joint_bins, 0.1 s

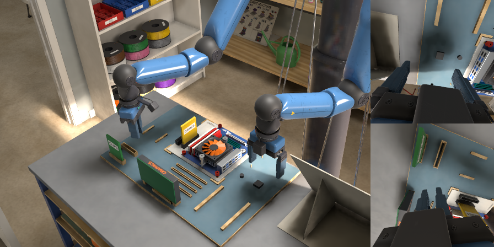R joints 10 31 73 0 -103 52, 606 -304 144, 0 0 -100, -88 -48 0, 18. L joints -18 3 107 0 -110 18, 428 101 113, 0 0 -100, 0 -100 0, 94. Torso joints 820. Base. Camera 1231 686 1088, -51 -59 -63, -71 70 -9

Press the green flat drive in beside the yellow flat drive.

133 139 109 128 137 147 49 128 128 128 128 128 128 255 128 128 128 128
